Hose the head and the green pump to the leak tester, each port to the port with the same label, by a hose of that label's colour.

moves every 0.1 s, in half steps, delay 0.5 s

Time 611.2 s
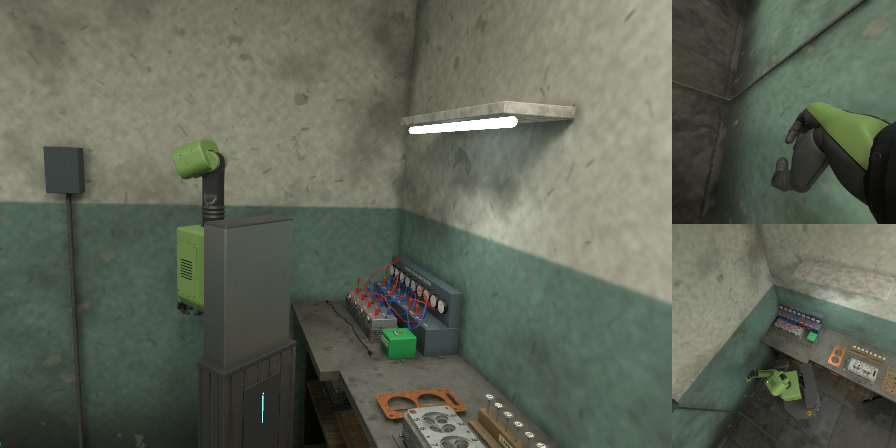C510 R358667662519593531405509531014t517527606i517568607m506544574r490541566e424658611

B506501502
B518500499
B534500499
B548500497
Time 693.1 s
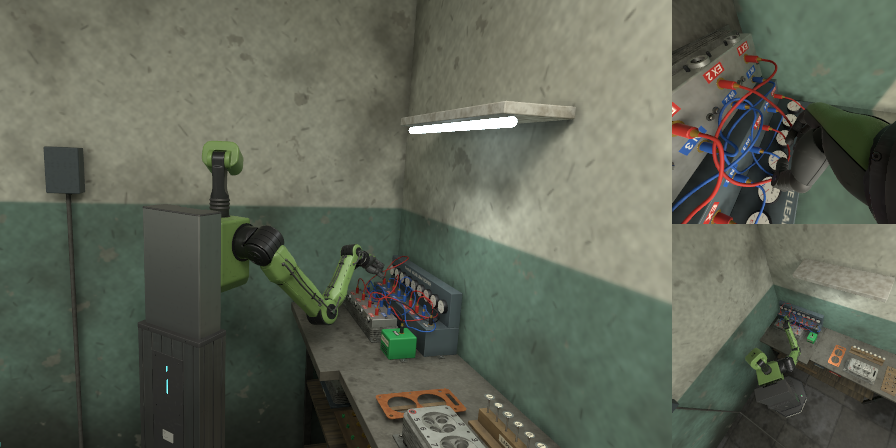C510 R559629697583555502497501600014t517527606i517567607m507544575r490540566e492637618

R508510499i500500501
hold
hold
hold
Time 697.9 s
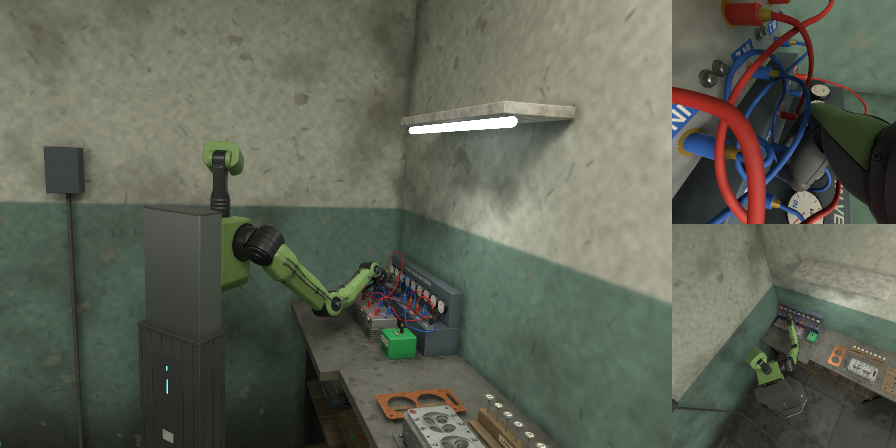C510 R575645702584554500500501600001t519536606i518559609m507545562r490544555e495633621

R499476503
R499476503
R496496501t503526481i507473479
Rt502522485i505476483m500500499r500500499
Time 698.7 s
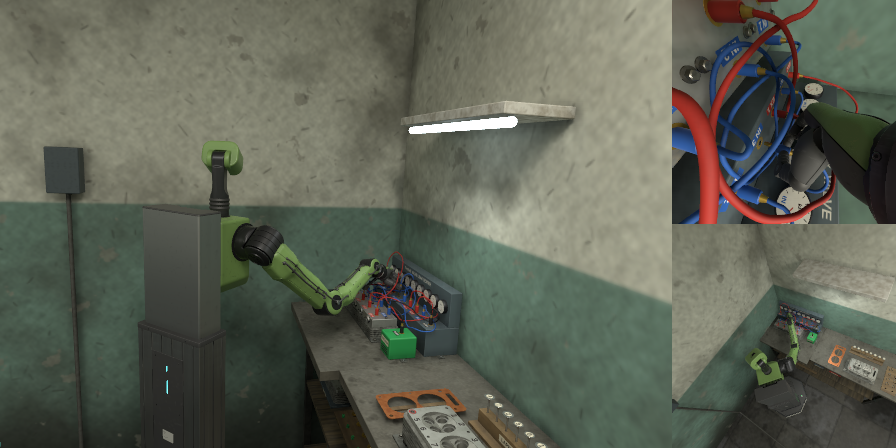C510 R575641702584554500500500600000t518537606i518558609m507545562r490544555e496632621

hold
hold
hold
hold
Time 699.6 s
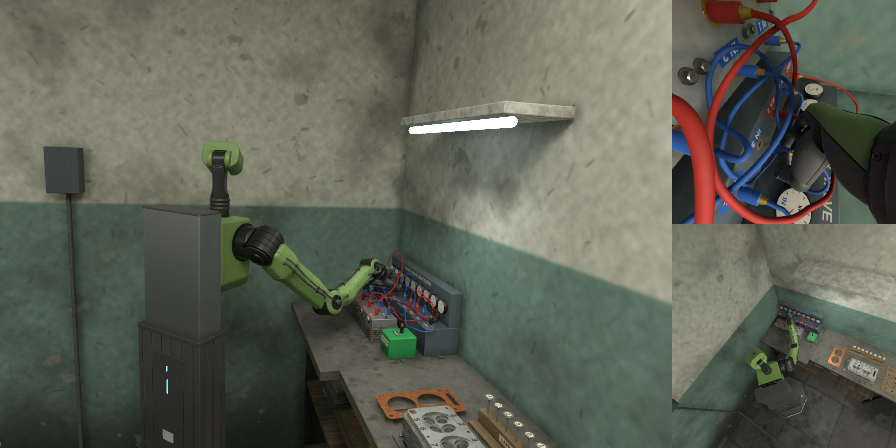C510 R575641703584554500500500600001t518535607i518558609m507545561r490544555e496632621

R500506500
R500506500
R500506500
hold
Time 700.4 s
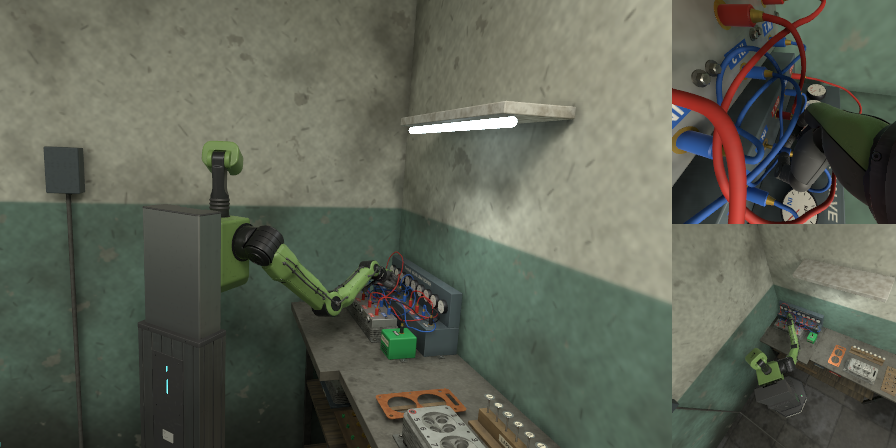C510 R575643702584554500500500600001t517535607i518558609m507545561r490544555e495633620

Rt505527480i507473478
Rt505528478i507472476
R499500498
R500496500t505528479
R504496505
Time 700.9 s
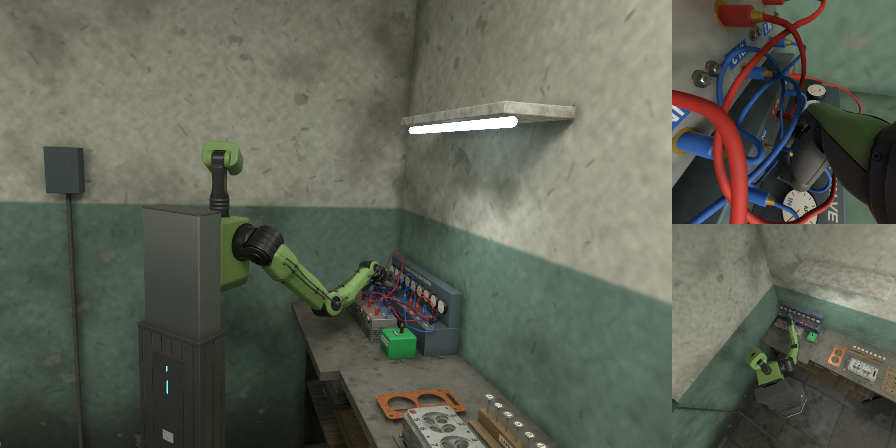C510 R575643702584554500500500600001t517536607i518558609m507545562r490543556e495633621

R509496507t504525482i506474480r500501499
R507500506t503521486i505477484m500501498r500501498
R503502503t502517489i504481487
R500504500t502515491i503484490m500500499
R499504498m500499501r500500501
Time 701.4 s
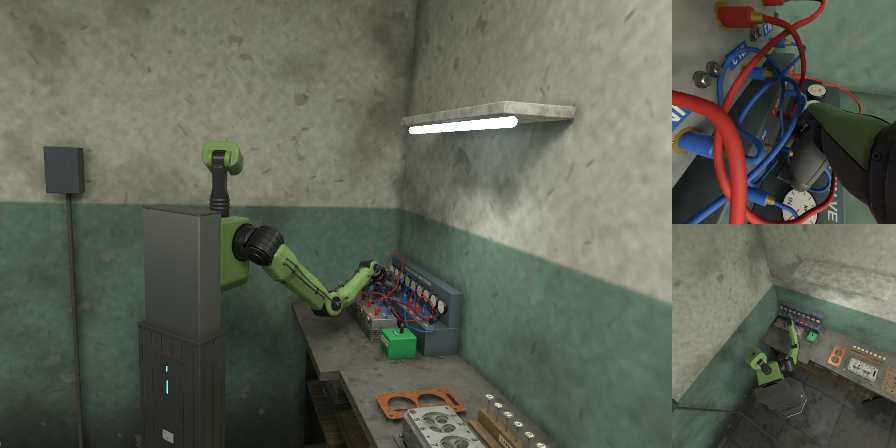C510 R575643702584554500500500600000t517536607i518558609m507545562r490543556e495633621

R497504497
R494502496
R494502496
R493504494t502516490i503482488m500500501
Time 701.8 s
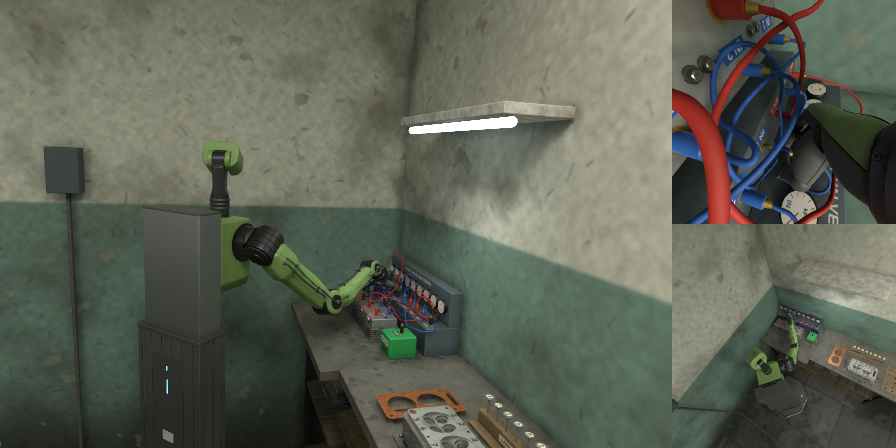C510 R576643703584554500500500600001t517536607i518558609m507546561r490544554e496632622

R494504496t503519488i504480486
R497506497t503522486i505477484
Rt504524483i506475481
Rt504526481i507473479
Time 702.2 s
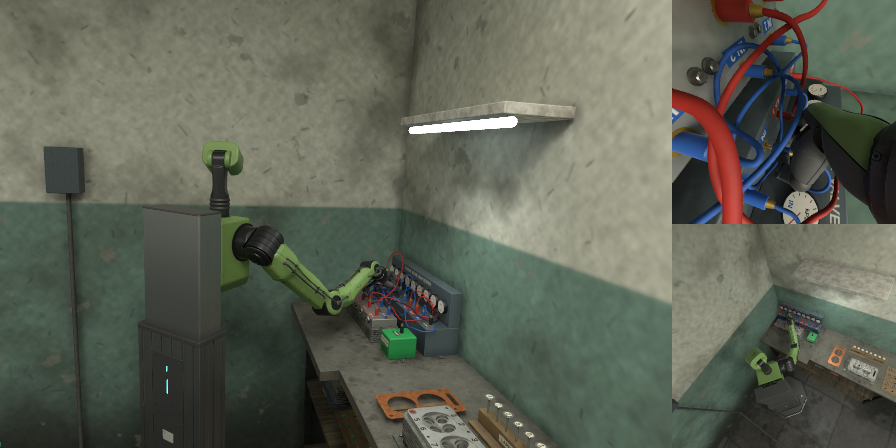C510 R575644703584554500500500600001t517536607i519558610m507545562r490544555e495633621

Rt504528478i507472475
hold
Rt505528478
hold
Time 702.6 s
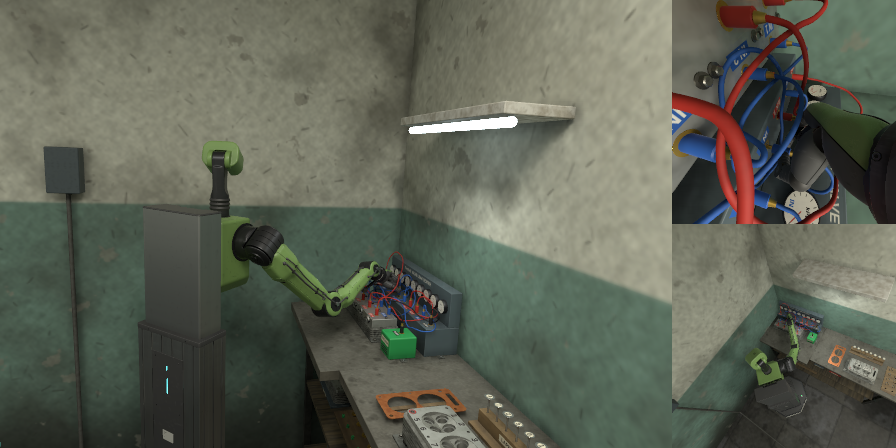C510 R575644702584554501500499600001t517536607i518558610m507545563r490544555e495633620

R497504499
R497508499497498497500
R496512501496494495500
R494514500504496494500
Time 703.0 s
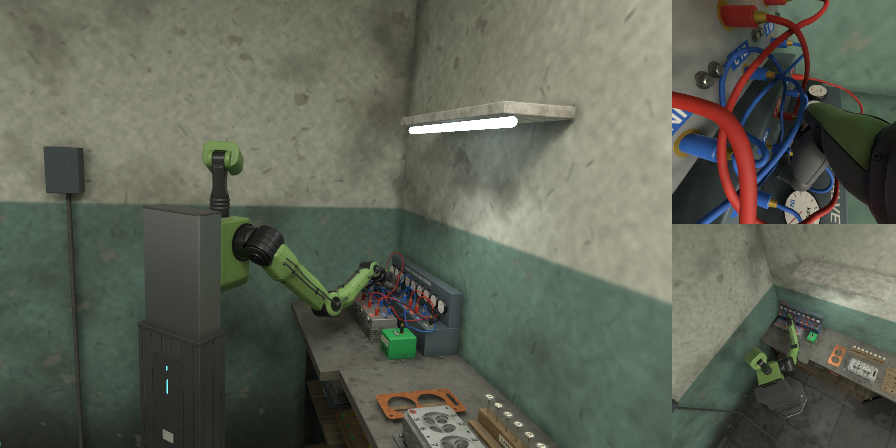C510 R575644702584554501500499600000t517536607i518559610m507545563r490544555e495633620

R495514498510500498500
R499514498501500502500
R504510500487498501500
R501508502492498501500
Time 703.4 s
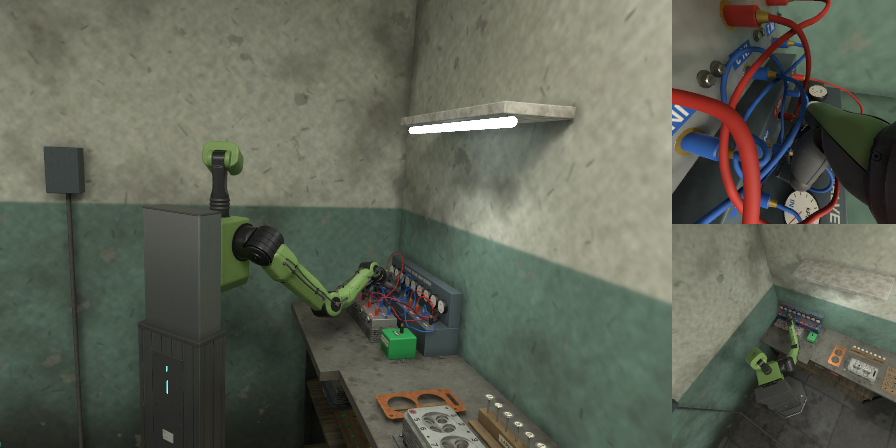C510 R575644702585552502498500600000t517537607i518559610m507545563r490544555e495634620

R497508499503500501500
hold
hold
hold
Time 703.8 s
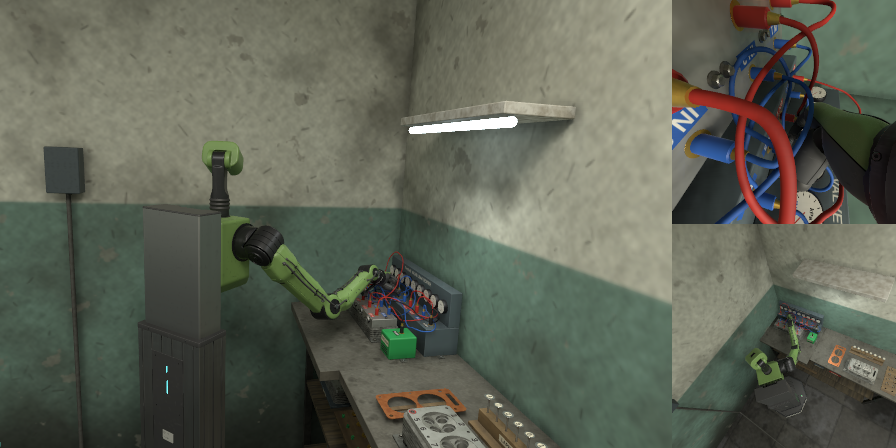C510 R575645702586551503497500600000t517537607i518559610m507545563r490544555e494634619

R498504501496500501500
R500502500492500501500
hold
R498502501
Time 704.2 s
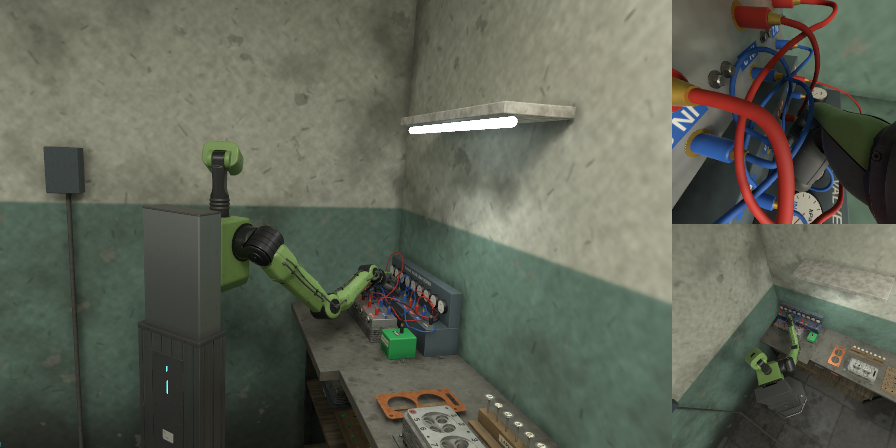C510 R574645702586551503497498600000t517537607i518559610m507545563r490544555e494635619

hold
hold
Rt505525481i507473478m500500501r500499501
Rt502512491i503485489m500499505r500498504
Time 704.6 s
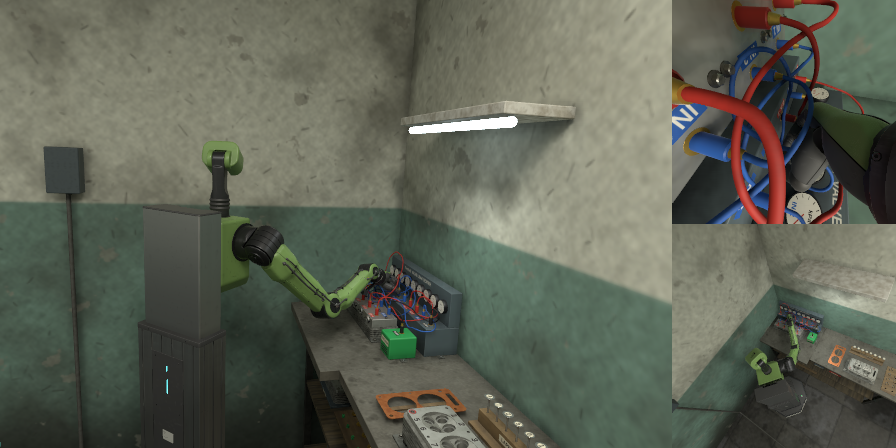C510 R575645702586551502497501600000t517537607i518559610m507545563r490544555e495634620

Rt501497498i500502496m500501507r500496507
Rt500490500i499509498m500499509r500499506
Rt499489501i498510499m500499507r500499506
Ri498508500r500500504
Rt500498500i499502500
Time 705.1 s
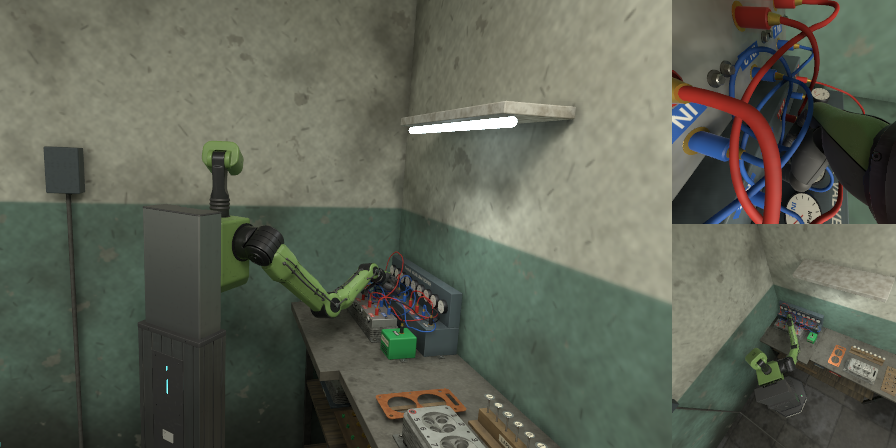C510 R574645703586551502497501600000t517536607i519559610m507545564r490543557e494634620

hold
Rr500500501
Ri500499500
R498498501500500500500
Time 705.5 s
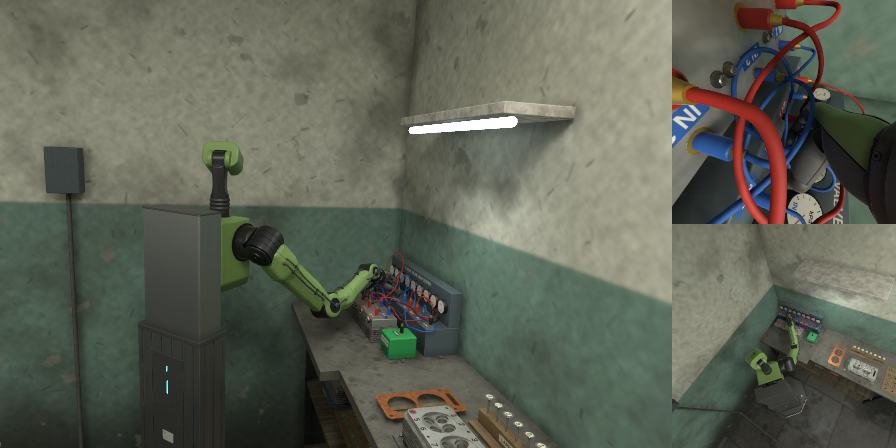C510 R574646702586552502497502600015t517526607i517568607m507544574r490540565e494634620

R494496500
R487494499
R480494499500498500500
R480496499
hold
R496500500
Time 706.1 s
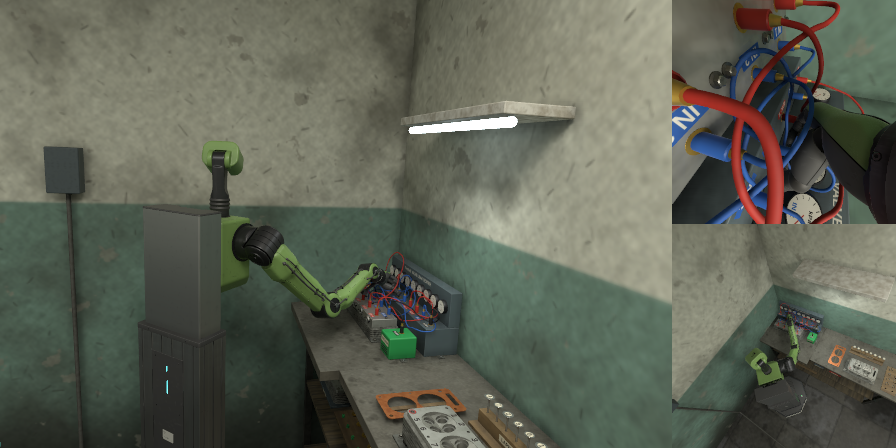C510 R574645702586552502497502600014t517526606i517568607m507544574r490540566e494634620

hold
R498500501500500500500i500500501
hold
hold
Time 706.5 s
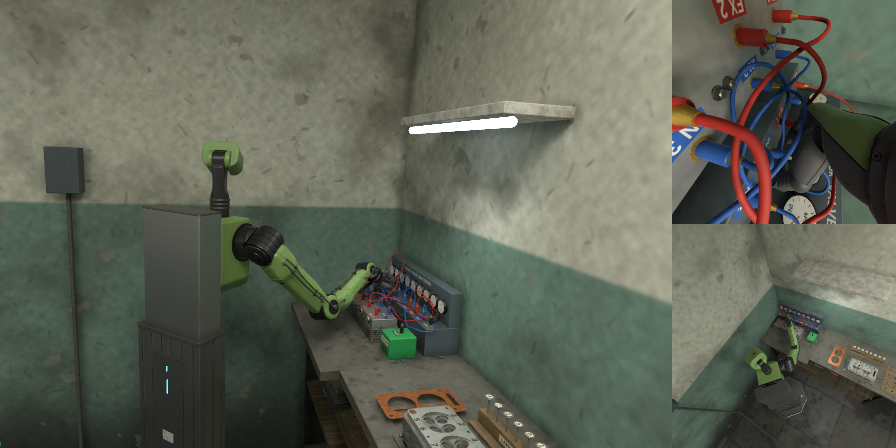C510 R571644702585552503496502600014t517526606i517568607m507544574r490540566e493636619

R509498501501502502500
R518498502501504504500
R520498501501504504500
R517500500501504504500
R513498501i500500499
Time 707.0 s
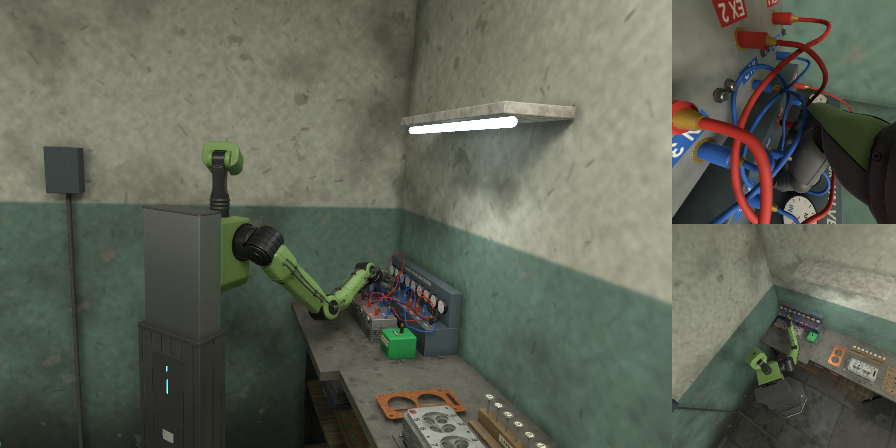C510 R570644702585552503496502600014t517526606i517568608m507544574r490540566e493636619

R509498501501502502500
R504500500
hold
hold
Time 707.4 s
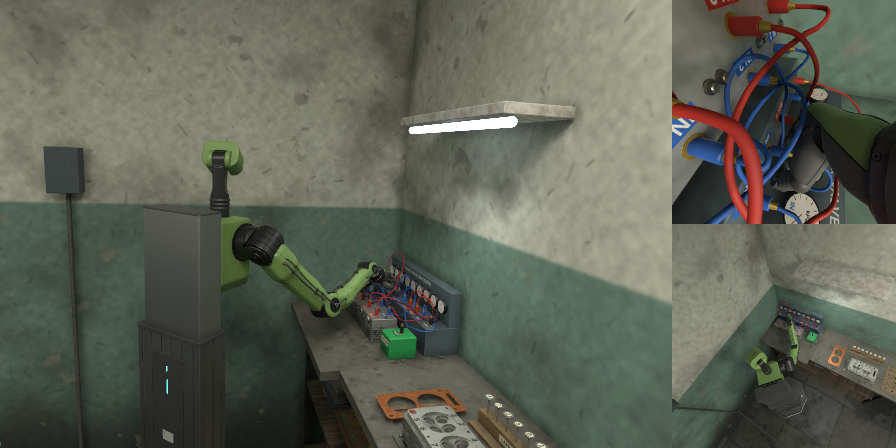C510 R574644702584554501499501600014t517526606i517568608m507544574r490540566e495634620

Rt500504500i500496500
Rt500505500
Ri500495500
Ri500495500
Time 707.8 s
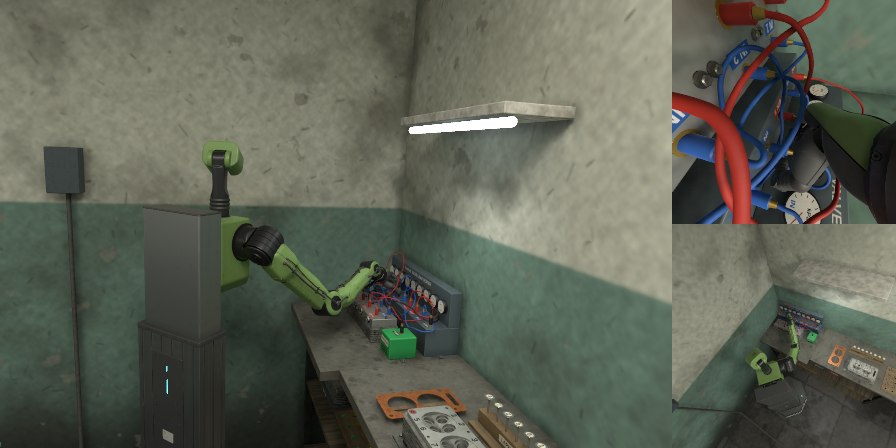C510 R575644702584555500500500600014t517526606i517567607m507544574r490540566e495633621

Rt500501500i500495500
Rt500502500i500495500
Rt500503500i500501500
Rt500503500i500501500
Rt501503498i501495498
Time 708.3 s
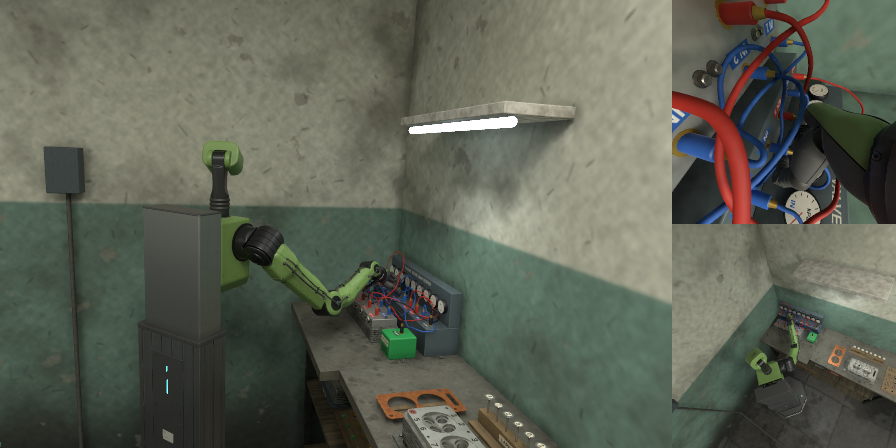C510 R575644702584555500500500600006t517531606i518562608m507544574r490540566e495633621

Rt502513492i503484491m500500497r500500497
Rt502519488i504480487
R500500500t502519488i504480487m500500497r500500497
R499500498500500500500t503522486i504478484m500500497r500500497
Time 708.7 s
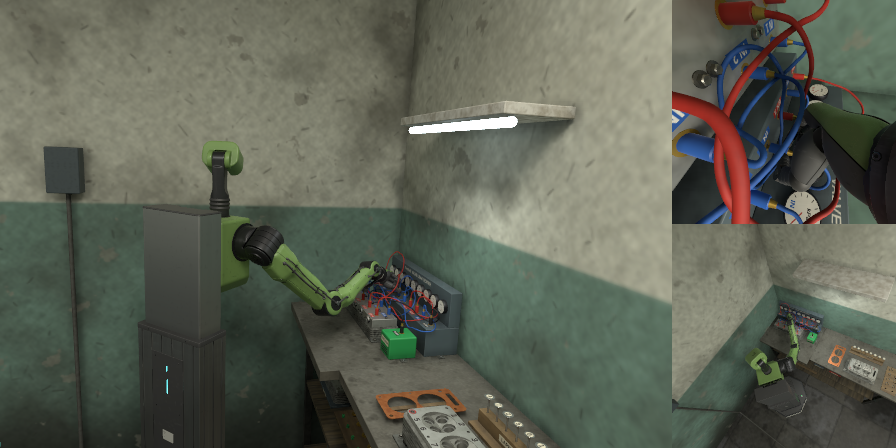C510 R575644702584555500500500600003t517534607i518561608m507544574r490540566e495633621

Rt503522486i505478485m500500497r500500497
Rt502518489i504481488m500500497r500500497
Rt502514492i504484491m500500497r500501497
Rt502513493i503485492m500500497
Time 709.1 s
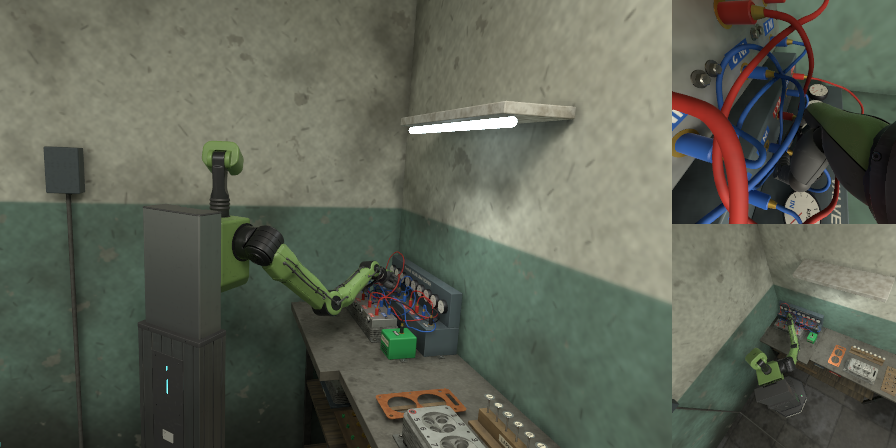C510 R575644703584555500500500600001t518535606i519558608m507544571r490540563e495633621

Ri503485491m500500497r500501497
R502500499
Rm500501498r500501498
Rt501516490i503482488
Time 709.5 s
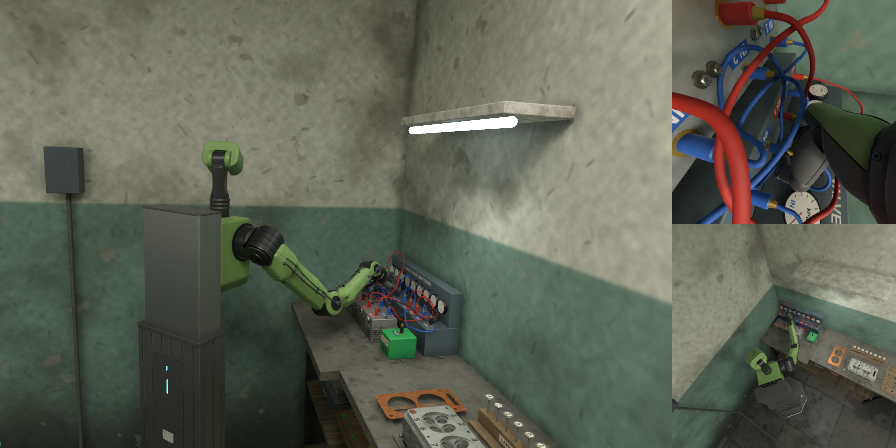C510 R575644703584555500500500600001t518535606i518558608m507544567r490541559e495633621

Rt502519488i504480486r500501499
Rt502522486i504478484
Rt504525482i506475480m500500499
R499502498t503523485i505477483
R497506499502500499500t503525482i506475480
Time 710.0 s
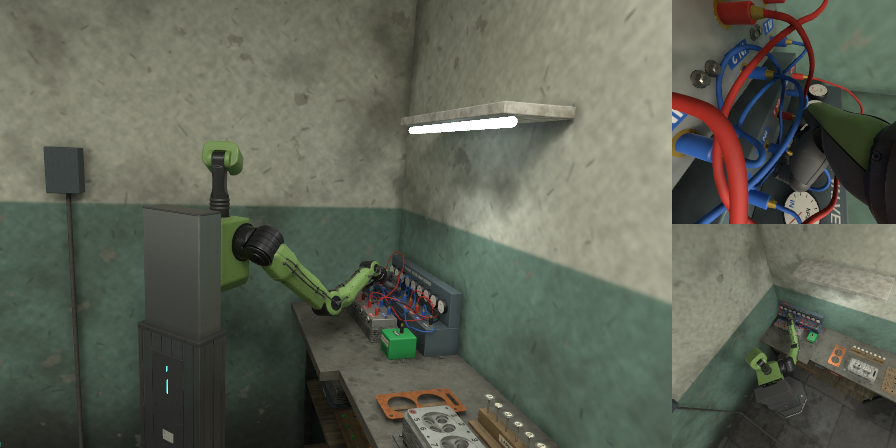C510 R575644703584554500500500600001t518535606i519558609m507545564r490542556e495633621

R497510499504500500500t504527480i507473478
R499516496509500501500
R499522496511502500500
R499528496511500500500i507472477
R501532497510500503500
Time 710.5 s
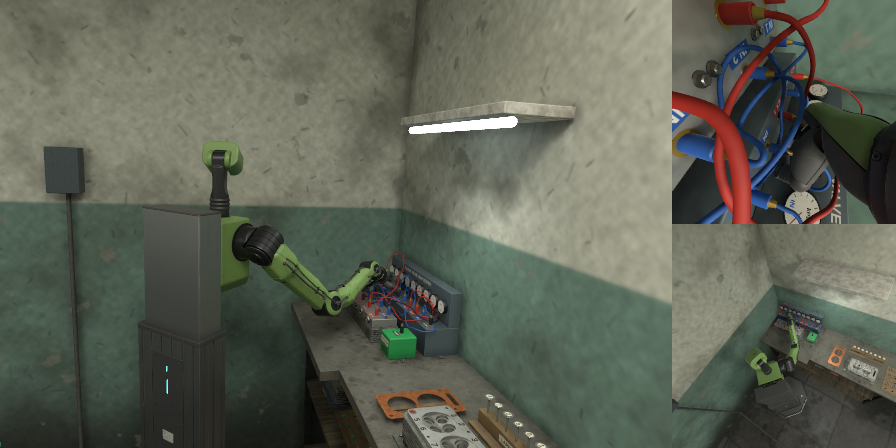C510 R575644702584554501500499600001t518536606i518558609m507545563r490543555e495633621

R503536497510502503500
R503538497508500503500
R503536497507500502500
R500532494510500503500
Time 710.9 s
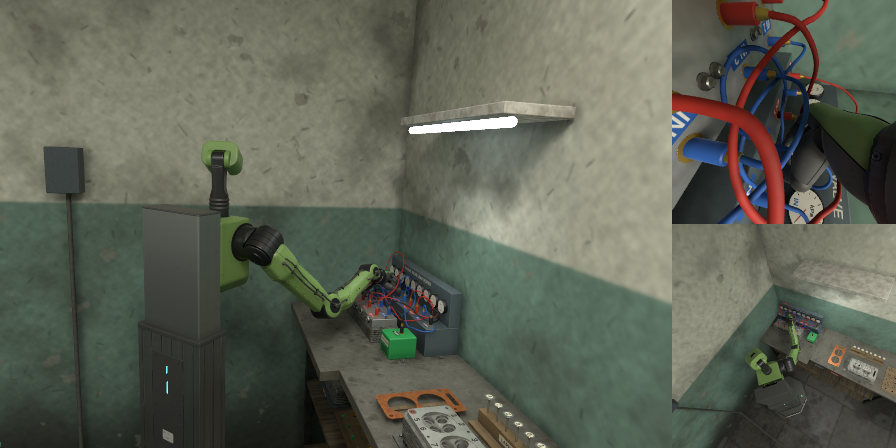C510 R575645702585553504500491600000t516536606i518559609m507545562r490543555e495635618

R500532494510500503500
R500532496
R503532497494500502500
R506532500482500503500
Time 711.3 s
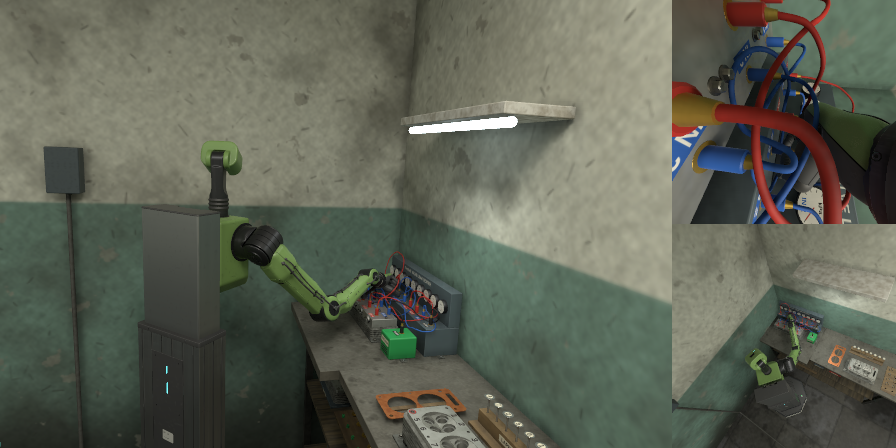C510 R575646702585552508500484599000t514537605i518560609m507545562r490543555e494636616

R509534501480500504500
R508534499491500504500
R506534498500500504500
hold
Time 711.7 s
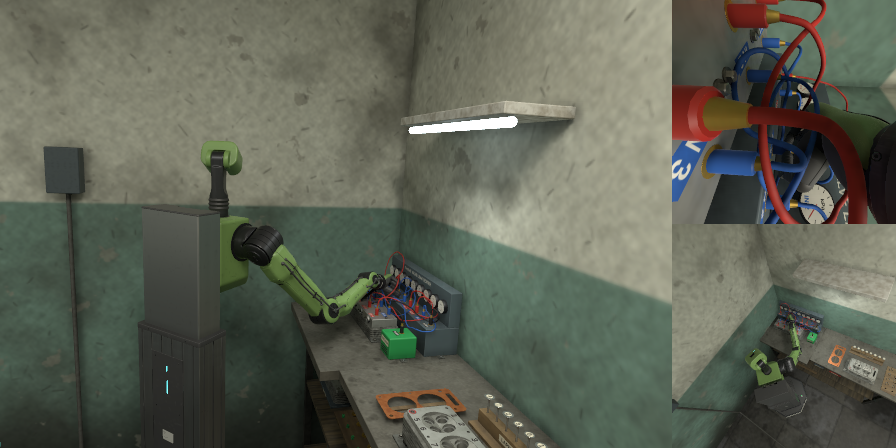C510 R575647702585551511500479598000t514538605i518560609m507545562r490543555e494637614

hold
R504522500486500503500
R503512503478500504500
R503504503475498503500
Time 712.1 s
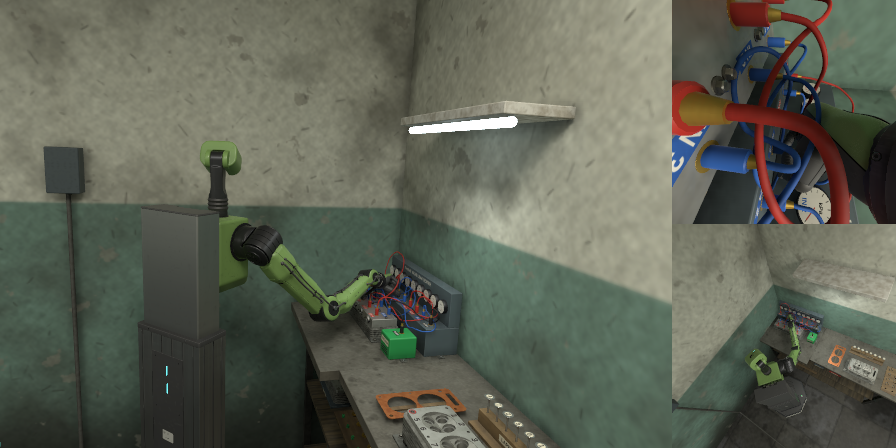C510 R575647702585552508500484599000t514538605i518560609m507545562r490543555e494636616

R501496504479498502500
R501494504487498501500
R501492502
Rt505524483i507473480
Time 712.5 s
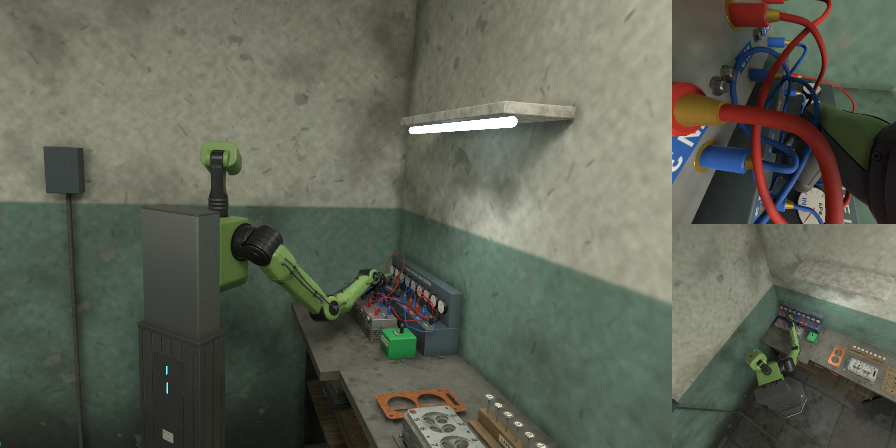C510 R575647702584553505500490600000t515537605i518560609m507545562r490543555e494635618

hold
Rt503520486i505476484m500501499r500501499
R500494500t503516490i505480488m500501498
Rt502514491i504482489
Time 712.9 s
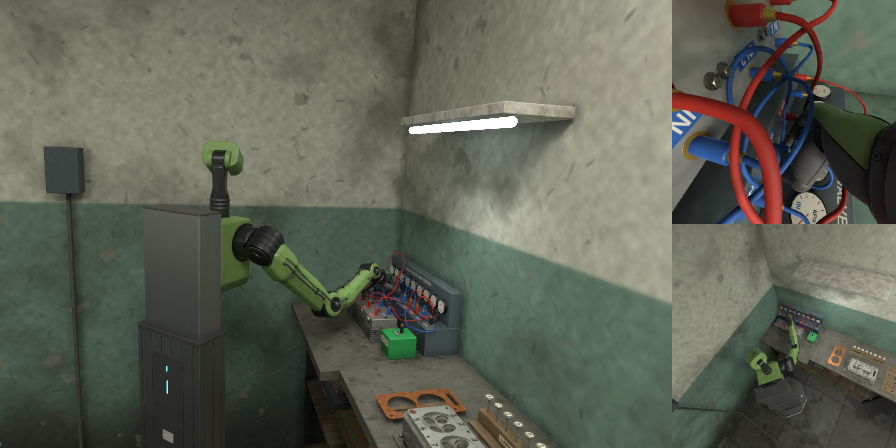C510 R575646702584555500499500600000t517537606i518559609m507545562r490543555e495633621

Rt501509494i502489492m500499502r500499502
R500494500t500500498i500500497m499500507r500499506
R496490500t499492501i499509499m500499508r500498508
R492482501t499490502i499510500m500498508
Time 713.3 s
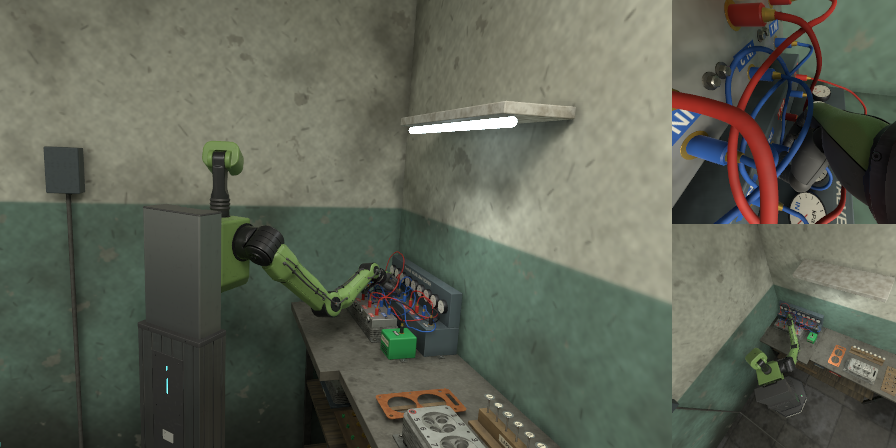C510 R575646703584554501499500600001t517536607i518558609m507546561r490544554e495633620

R484476502t499491502i499509500m500499504r500499505
R478470504t500497499i500503500m500500505r500499504
R470460505501498502500t500501499r500499503
R462454507501498502500i500499500
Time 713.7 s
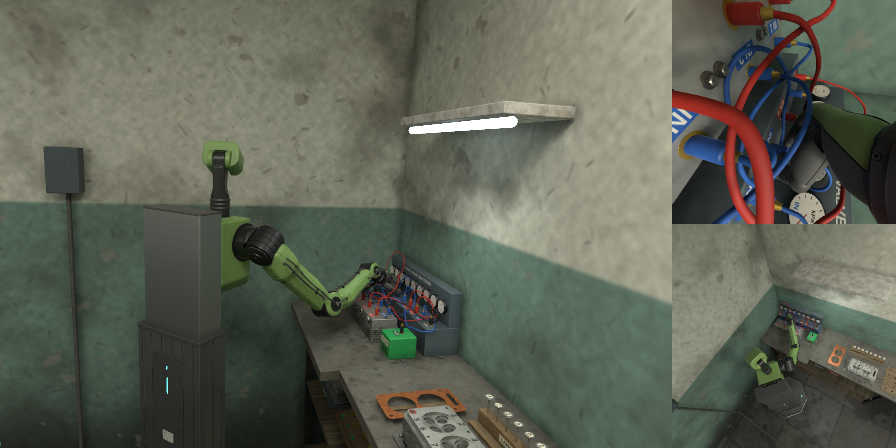C510 R575645703584554501499500600004t518533606i518560607m506545567r490542560e495633621

R457452506501498502500
R458454497501498504500
R461460462501504504500
R465468423500510504500
